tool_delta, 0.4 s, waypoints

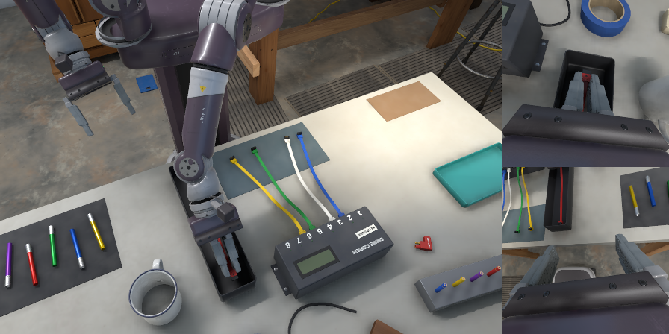R -321 596 567, 45 70 -55, -83 11 -54, 94. L -40 707 263, 31 67 -67, -91 0 -42, 13. Base. Camera 744, 0 81 59, 100 0 0

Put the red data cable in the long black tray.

R500500500 L492499508500500500487 B500500500
